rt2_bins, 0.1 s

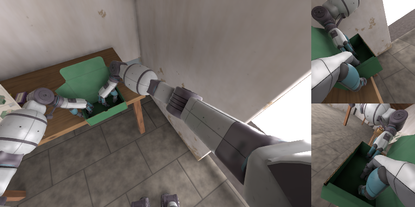R 673 217 23, -1 2 -100, -39 92 2, 27, tips 22 38 152, 30 84 155, 5 85 155. L 592 372 24, -3 5 -100, -41 91 5, 3, tips 22 -52 151, 30 -75 153, 6 -76 150. Base. Camera 116 -10 744, 57 -8 -82, -14 -99 0

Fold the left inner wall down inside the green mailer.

0 128 128 128 128 128 128 177 129 127 128 128 129 128 128 128 128 127 128 129 123 125 128 255 128 128 128 128 128 128 128 128 128 128 128 128
